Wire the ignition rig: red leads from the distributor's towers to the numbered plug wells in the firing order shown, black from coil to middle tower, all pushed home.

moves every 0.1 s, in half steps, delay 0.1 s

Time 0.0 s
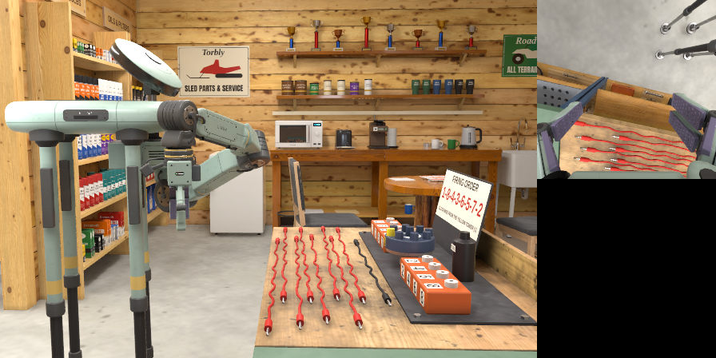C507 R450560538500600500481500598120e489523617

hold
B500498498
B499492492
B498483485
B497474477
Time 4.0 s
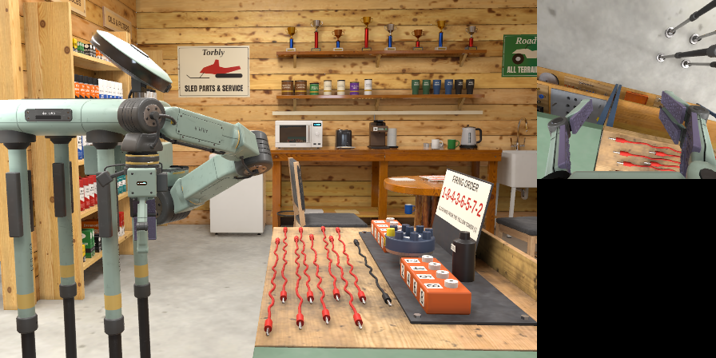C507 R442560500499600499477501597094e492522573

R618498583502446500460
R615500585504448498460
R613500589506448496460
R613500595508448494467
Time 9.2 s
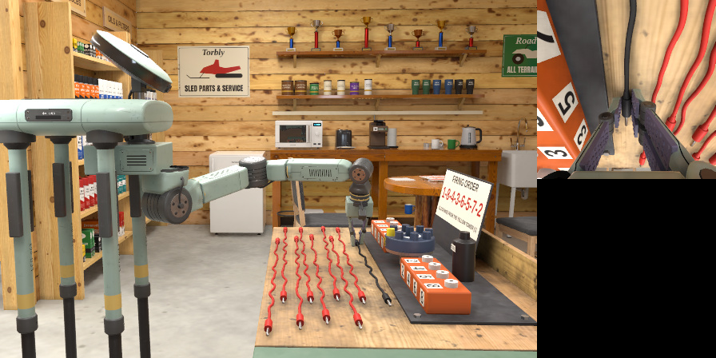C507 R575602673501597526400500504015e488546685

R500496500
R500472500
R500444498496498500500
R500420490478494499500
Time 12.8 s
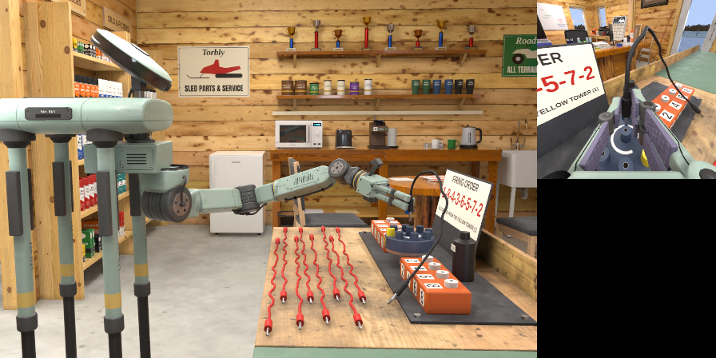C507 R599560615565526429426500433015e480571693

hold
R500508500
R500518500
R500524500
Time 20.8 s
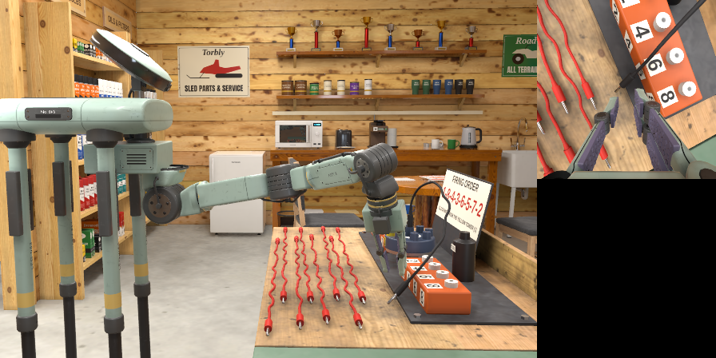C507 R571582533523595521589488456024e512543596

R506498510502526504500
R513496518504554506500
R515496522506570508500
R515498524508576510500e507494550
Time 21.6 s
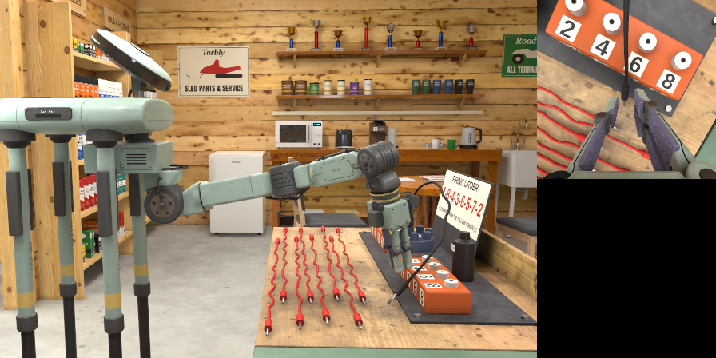C507 R575582539523597509541499409024e514544608

hold
R500498500
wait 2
R504516508490506490500
R508532514479512481500
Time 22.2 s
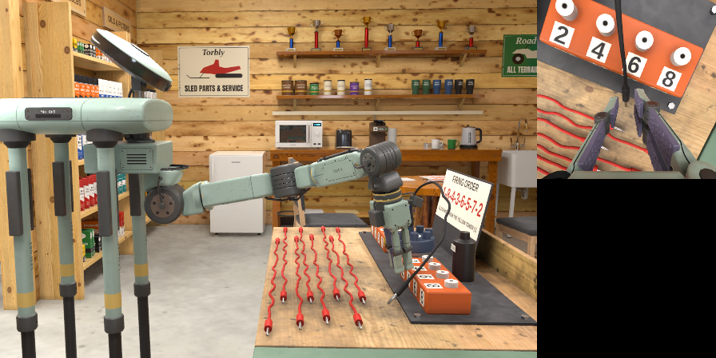C507 R576583540521598507533500406024e515544609

R511540520473514477500
R506536514475512477500e501538598
R504536506484508484500
R502534498
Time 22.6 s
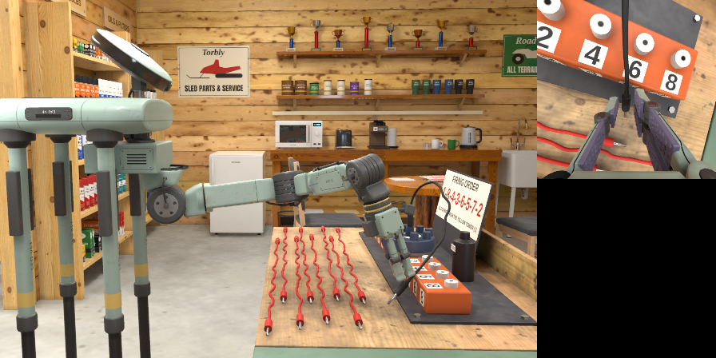C507 R577590543535593490523481405024e516552628

R502528494
R502518496
R502508498
hold
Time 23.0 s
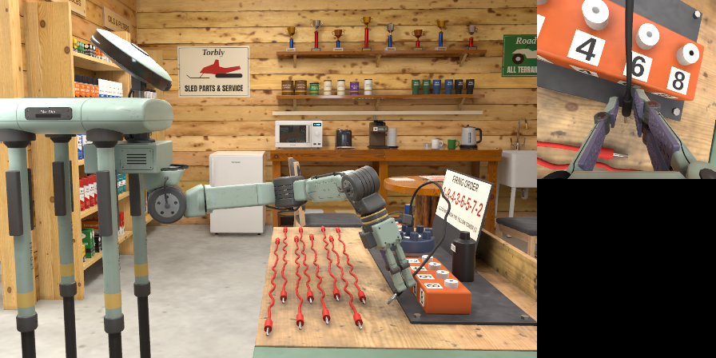C507 R578595542537592486521477405024e516555631

hold
hold
R500500500500500500476
hold
hold
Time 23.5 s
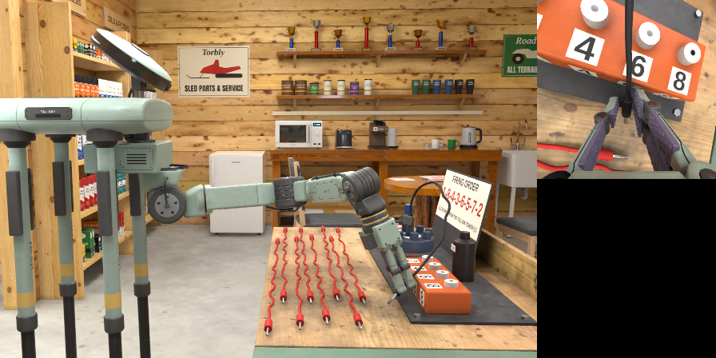C507 R578596542537592487521477405022e516556630

hold
hold
hold
hold
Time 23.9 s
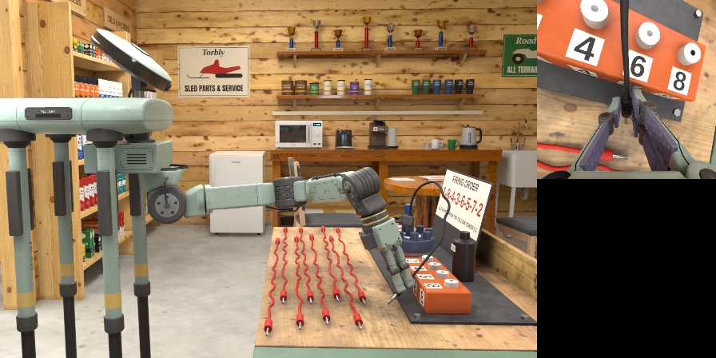C507 R578596542537592487521477405015e516556630

hold
R500484502
R500458502
R502424508502502496500
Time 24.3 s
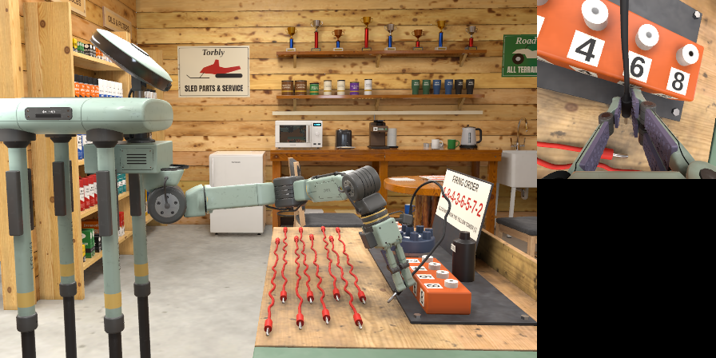C507 R578595542537592487521477405015e516555630

R505396518506506488500e492442506
R511378536511510480500e487428518
R516378558515512474500e481428537
R524392583517512469500e476442561
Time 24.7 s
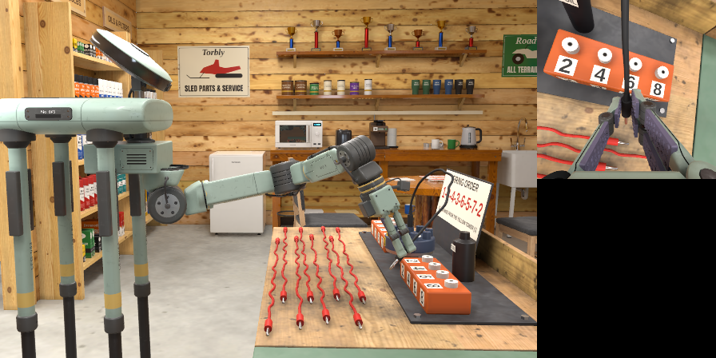C507 R579572547546588489514481403015e515545632

R533416603517514467500e470460583
R551432613517516459500e467478597
R573452604515516452500e469498593
R598474577512510448500e480514565
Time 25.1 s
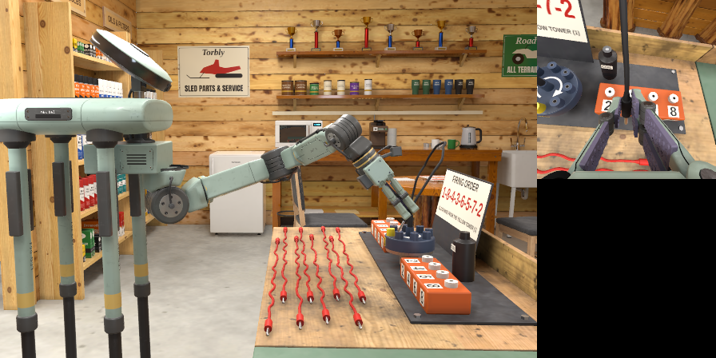C507 R586556565563577493502489401015e509536647

R623500546512500444500e501528520
R631512520510490448500e517534479
R618514507507484456500e525534457
R596510503503486470500e525524449
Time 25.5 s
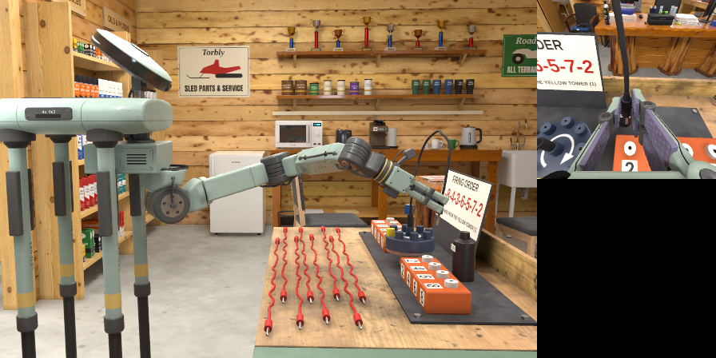C507 R612554577588547499500499400015e508540653

R574508502502492484500e517518459
R546504501
R520502499
hold
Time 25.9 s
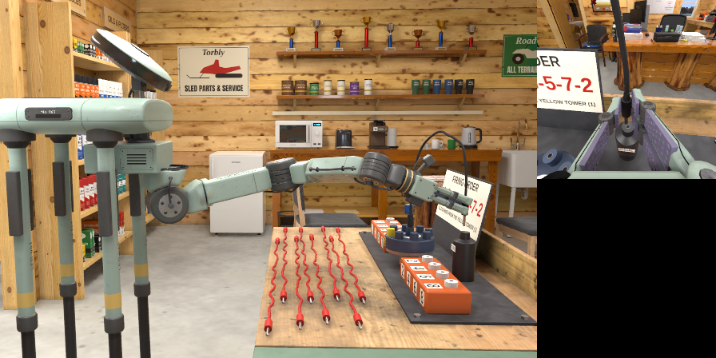C507 R625556578593537505505501400015e512544645

hold
hold
hold
R502512498
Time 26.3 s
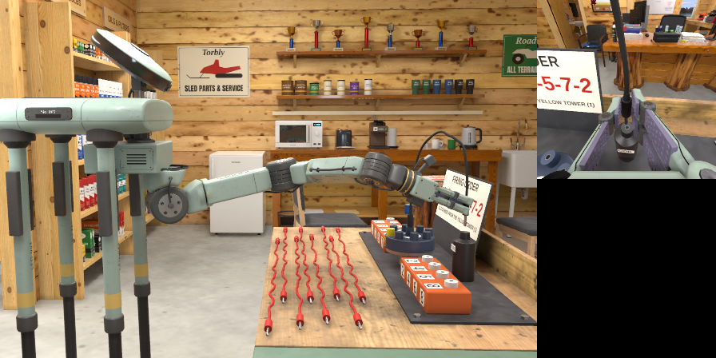C507 R625556578593537504505500400015e512544645

R502522496
R502528496
R500522498
R500512500
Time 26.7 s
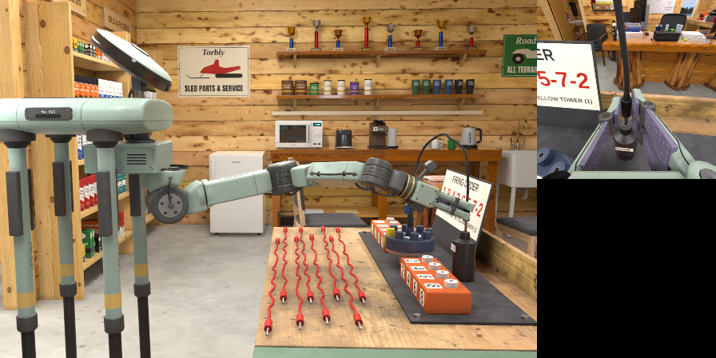C507 R626559577593537505505500400015e512546644

R500510500
hold
hold
hold
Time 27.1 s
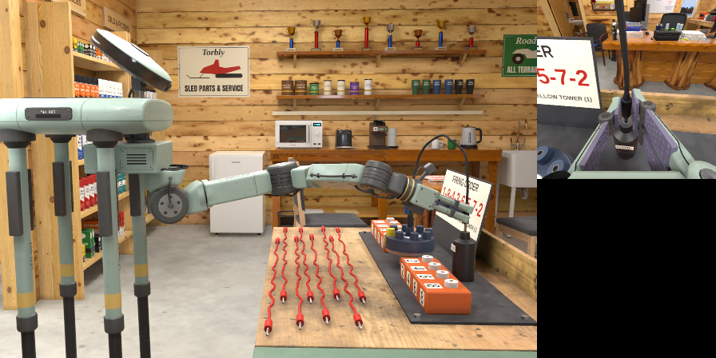C507 R625561577593538505505500400015e512547645

R502516498
R502534498
R502544498
R502548500
R502552500
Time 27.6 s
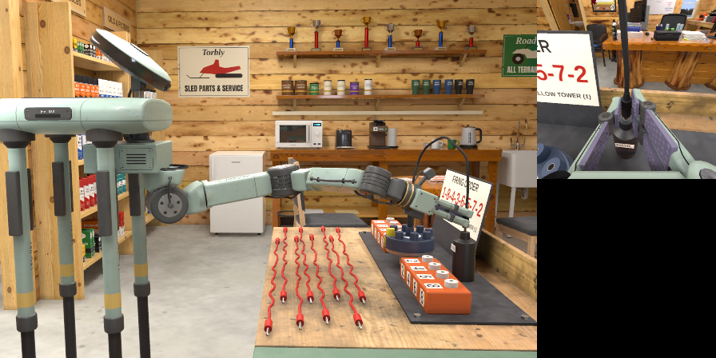C507 R625564577593537505505500400015e513549645

R504556498
R502542498
hold
R504534498
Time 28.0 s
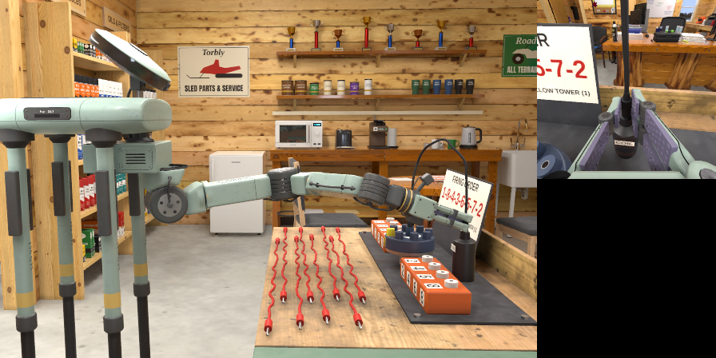C507 R625567577594534505505500400015e513551646

R504522498
R504512498
R502502498
R502500498
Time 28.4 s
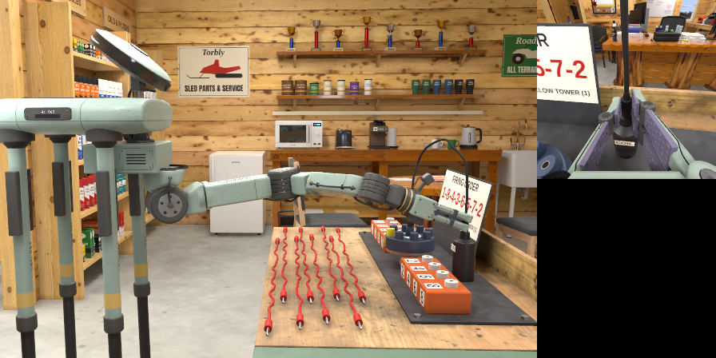C507 R625567577594535505505500400015e513551646

hold
hold
R502500498500500502510
R502500498500500502509
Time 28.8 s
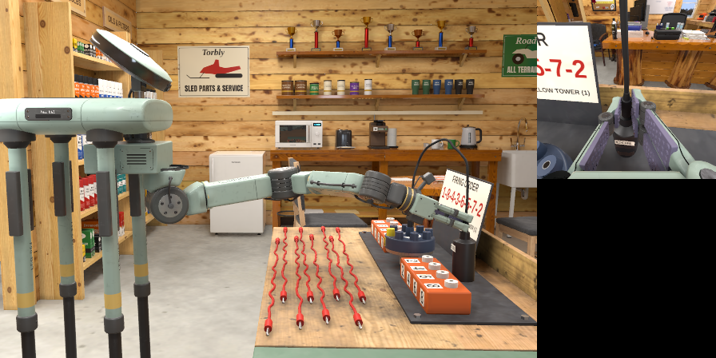C507 R625567577593537505505500400015e513550646

hold
hold
R484496500
R458490499
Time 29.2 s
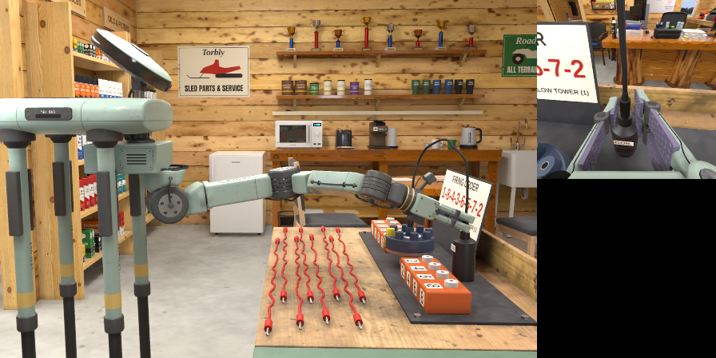C507 R625567577593537505505500400024e513550645

R424480496500506502500e481478547
R396472493498518504500e468470573
R384472491500532512500
R388478487503544524500
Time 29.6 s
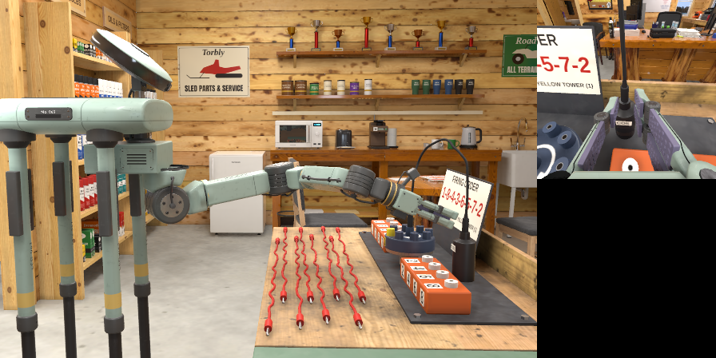C507 R612563576592538500499500400024e509547654

R401486479507544538500
R413492471512534554500
R429498464516516564500
R441502464516498568500
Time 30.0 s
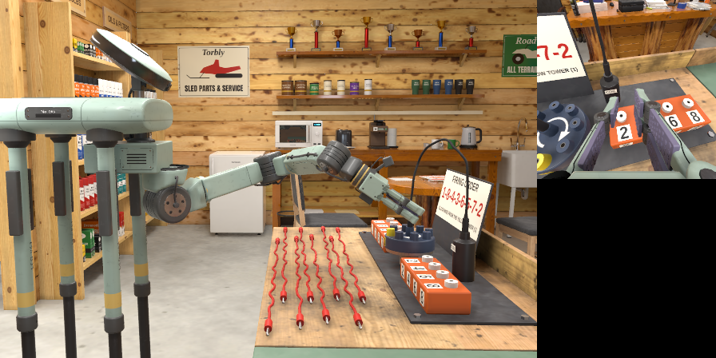C507 R591560573577560478473501404024e502539665

R445504466516486568500
R451504469514474564500
R455502469510464560500e523470383
R457504469506456556500e517480389
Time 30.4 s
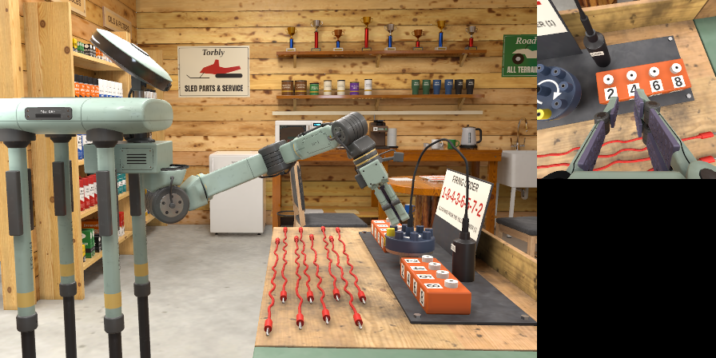C507 R580561566544589490480499402024e508531646

R459504469501450548500
R461504469499444540500
R463506469495438532500
R465510469493434524500e503506466
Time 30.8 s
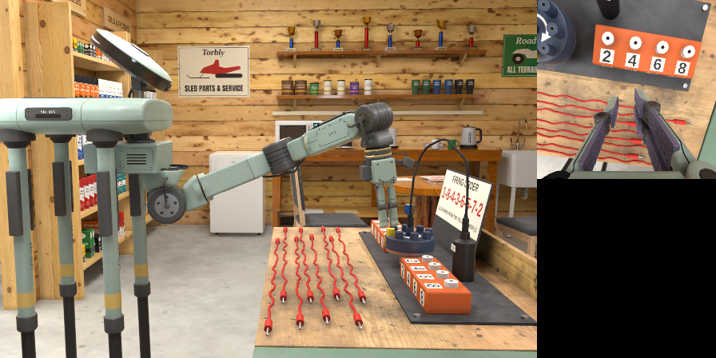C507 R571561560511599501515499401024e511529626

R467514469493434518500
R467518469492432514500
R467524469492432512500
R467532471490430510500e505514524
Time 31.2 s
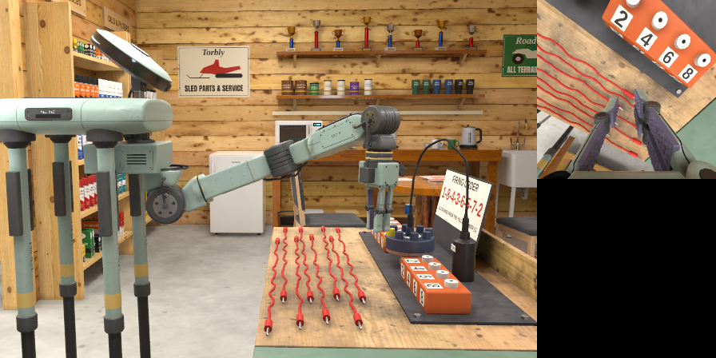C507 R564564553497600497558500419024e512531621

R471538473488432508500e503514536
R473548475486430508500e505522544
R477560477484432508500e505532550
R483570480480432507500e504538560
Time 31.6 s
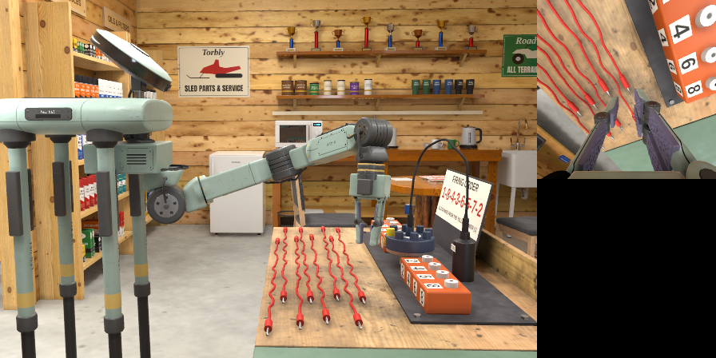C507 R558571547494599487590500456024e513534627

R490570488482446505500e502538556
R494560494488466502500
R496542496494486502500
hold
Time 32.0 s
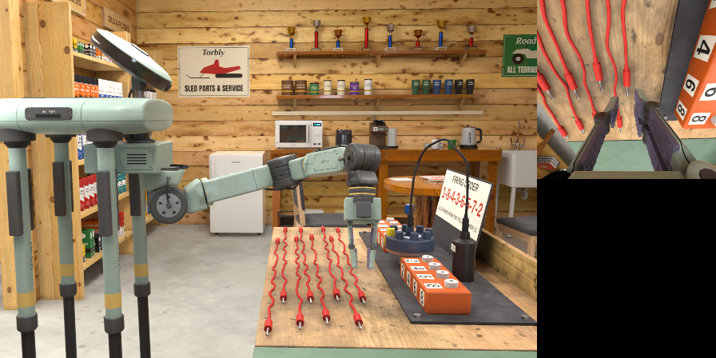C507 R555585545498597475600500492024e513541638

hold
hold
R500500500
R504520508504500502500
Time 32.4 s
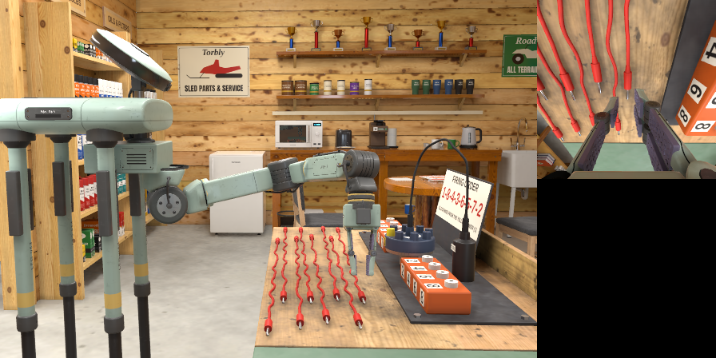C507 R555588544498596474600500494024e513543639

R509552522510500510500
R511568526512500512500e508526488
R504558516e504518496
R500536504
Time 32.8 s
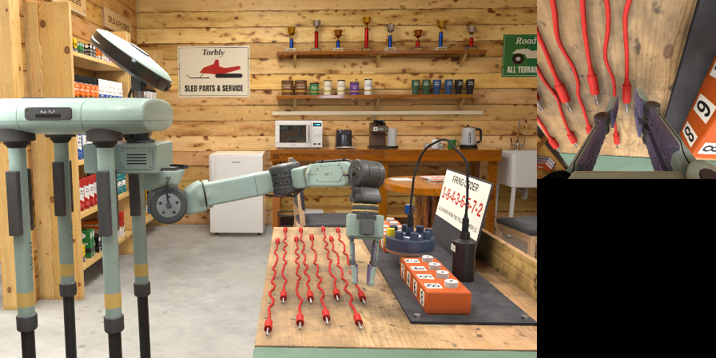C507 R557596548493598479600506494024e514547637

R498522500500500500500
R500514500
hold
hold
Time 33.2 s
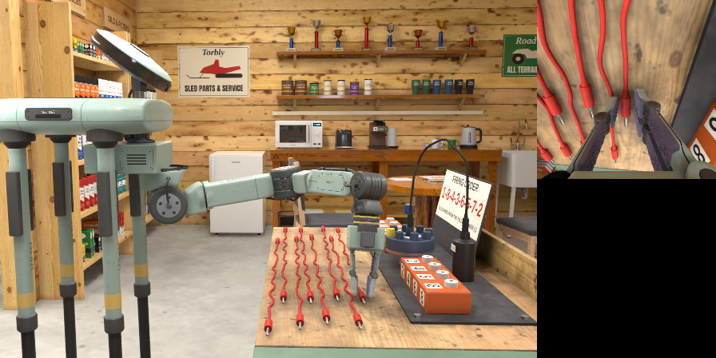C507 R556602548492598480600507494024e515549638

R500502500500500500476
hold
hold
R500500500
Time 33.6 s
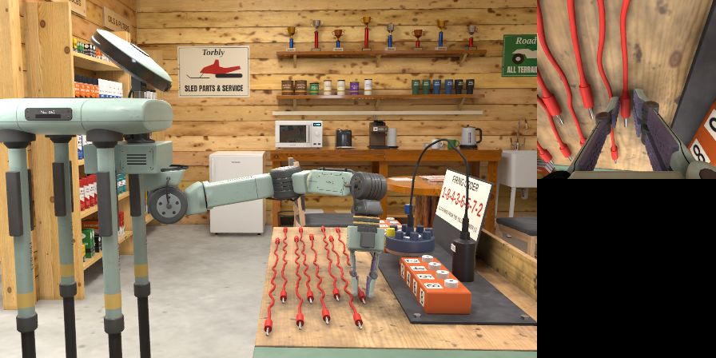C507 R556602548492598480600507494018e515549638

hold
hold
R500494500
R500470500
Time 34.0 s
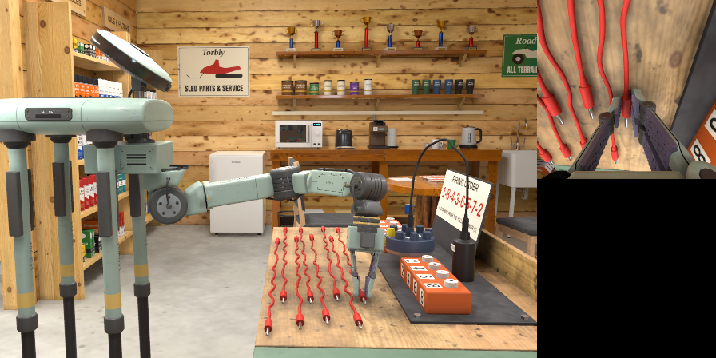C507 R556602548492598480600507494015e515549638

R502442498502504500500
R504426498508524498500e499458464
R504428496514546496500e498454446
R506436496518562493500e498458434
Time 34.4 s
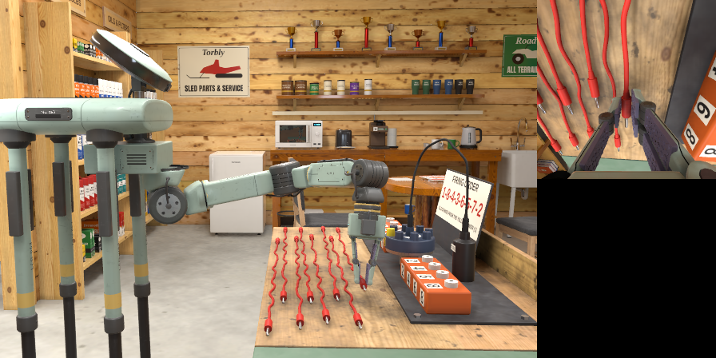C507 R557592548492598482599506488015e514544635

R508448494518568491500e496466436
R510458494518568489500e494472442
R512462494516568488500e493472452
R514466494514570486500
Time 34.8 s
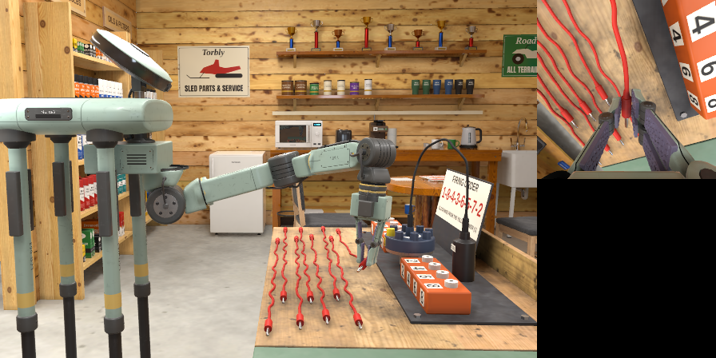C507 R558581547493600498584505446015e514537622

R516468494512570484500
R516472490511570482500
R516476490511566478500e492476498
R518480489509566472500e492474514
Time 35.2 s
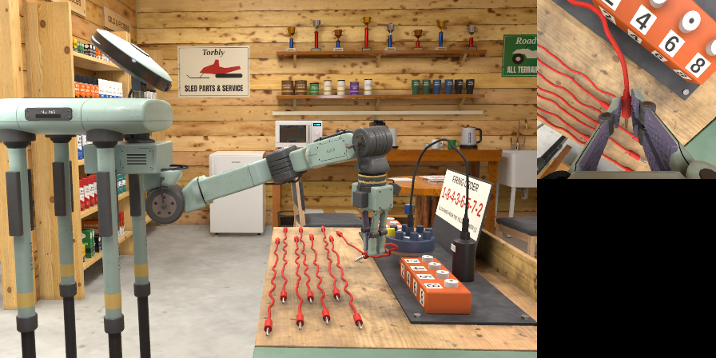C507 R561574545505600508549504413015e512533616

R520480489507564468500e493478530
R522484487503562464500e495486544
R524486483499560460500e500504556
R526488485495556456500e504522568
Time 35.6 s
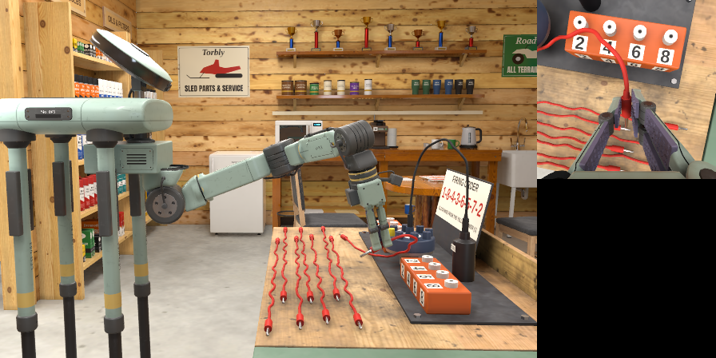C507 R565570543530595505507503400015e511528621

R528488485491550452500e502526576
R532490485484546446500
R534490485480540443500
R538494487476528441500
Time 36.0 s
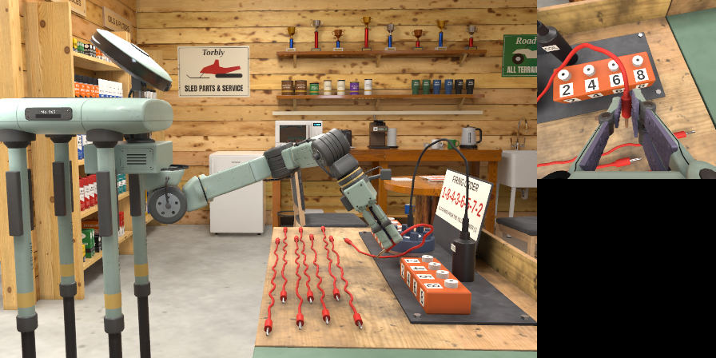C507 R571568540559579484471502404015e511533635

R540496491474514443500
R544500495476492445500
R550504499481472451500
R552506500487452458500
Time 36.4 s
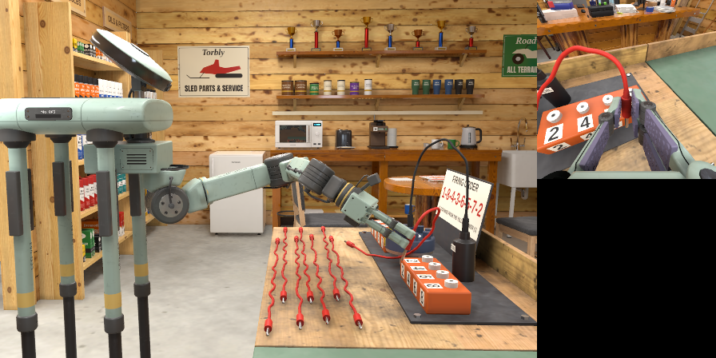C507 R579567538582547467462501408015e511542647

R550508505493438468500
R548510509497430476500
R548512511500432484500
R546514513500452492500
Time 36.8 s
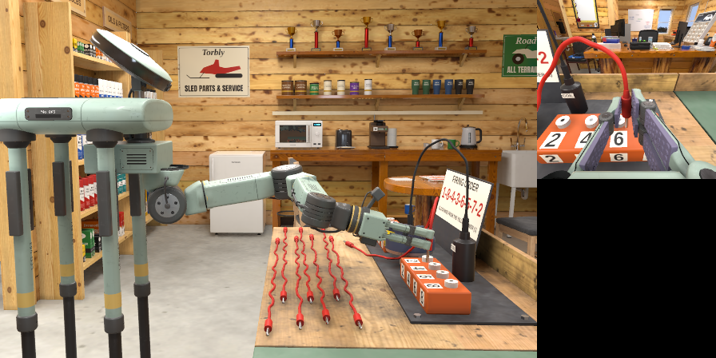C507 R590568538597523500500501400015e516548628

R542516513500476496500
R528510511
hold
hold
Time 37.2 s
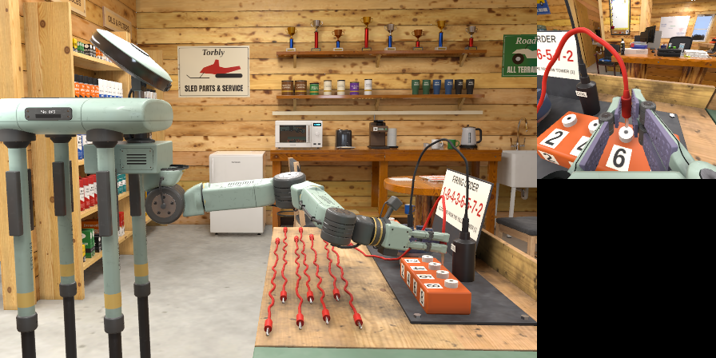C507 R598571541596519521521500402015e516552615

hold
hold
R500510502
R500520502
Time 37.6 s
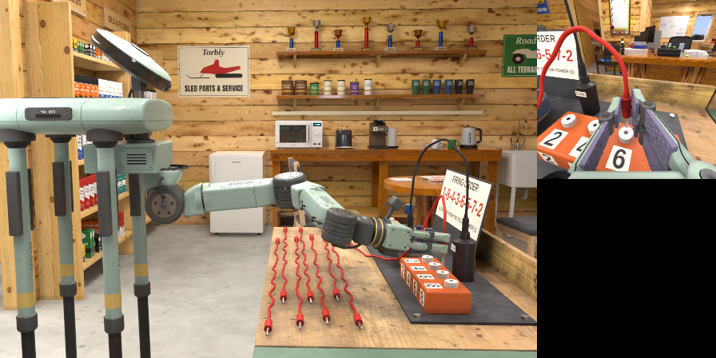C507 R598571541596519521521500402015e516552615

R500528502
R500528500
R500532500
R500538500
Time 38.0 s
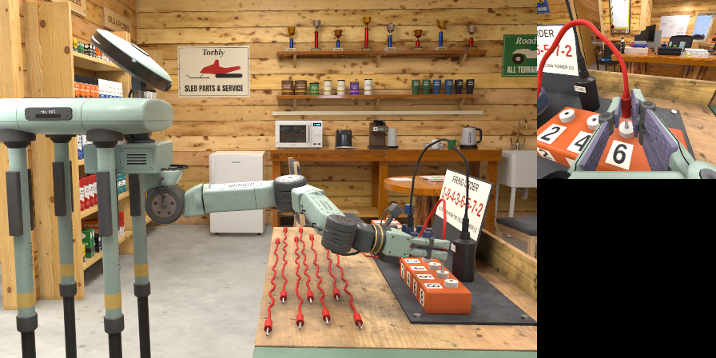C507 R598576541596519521521500402015e517554615

R500538500
R500542500
R500548502e500512498
R502556502e500514498
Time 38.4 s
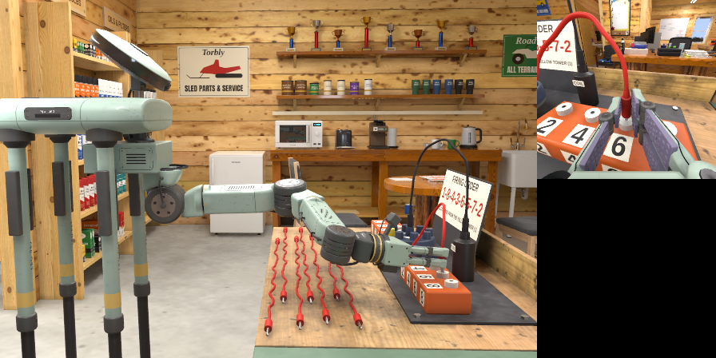C507 R598580541596517521521499402015e517557615

R502560502
hold
R500526502
R500514502
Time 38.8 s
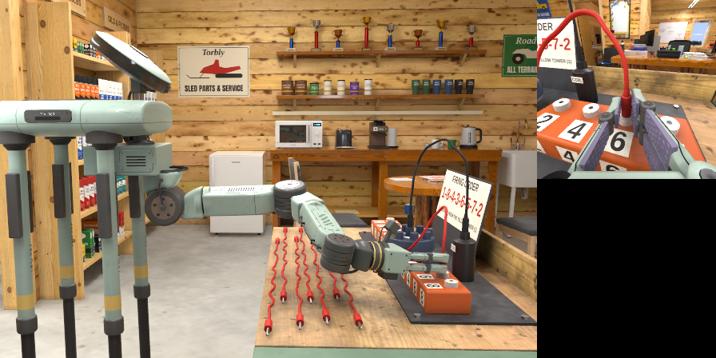C507 R598583541597515521521499402015e517558614

R500502502
R500494502
R500492502
hold
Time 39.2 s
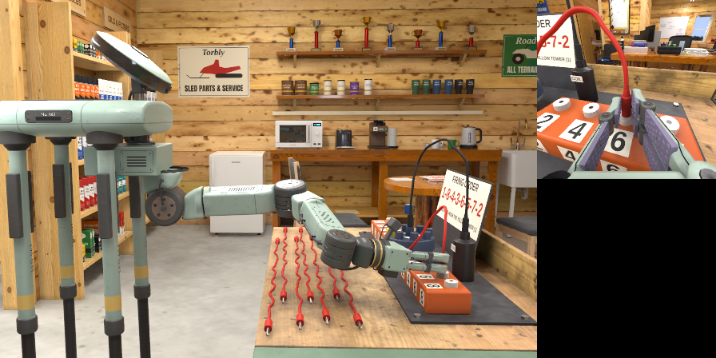C507 R598583541596519520521500402015e517557615

R498492502
hold
R498498500500500500500
hold
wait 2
